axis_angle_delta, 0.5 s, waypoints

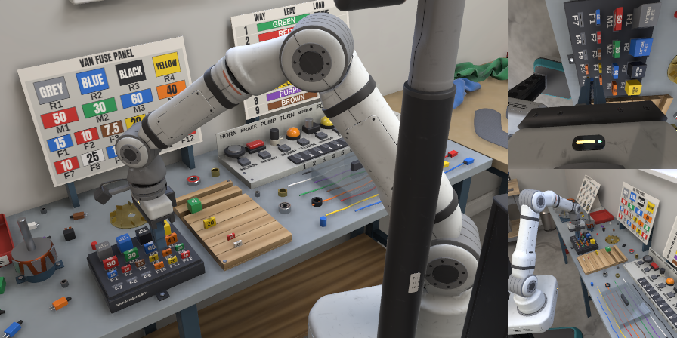R 307 481 96, -1 -1 -100, 94 34 -1, 4. Camera -521 417 725, 85 -14 -50, -20 -98 -5

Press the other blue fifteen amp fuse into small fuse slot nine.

position: -2.6 3.7 -2.9; rotation: 0.99 0.13 -0.08 0.3; gripper: 0.0
